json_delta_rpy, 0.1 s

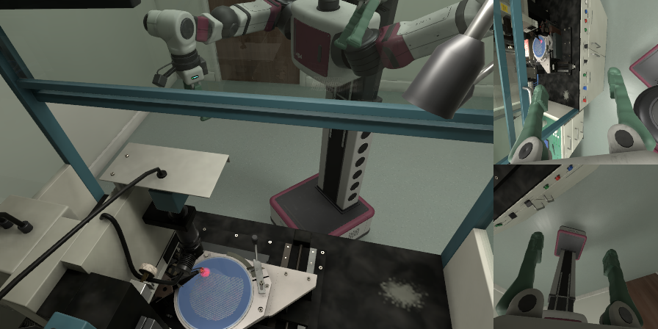R 525 52 1102, 0 0 -100, 0 -100 0, 100. L 216 265 1256, 62 8 -78, -44 -79 -44, 100. Camera 707 760 1563, -28 -66 -70, -87 48 -10

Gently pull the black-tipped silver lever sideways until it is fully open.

{"right": {"position": {"x": 0.0, "y": -0.1, "z": 0.0}}}
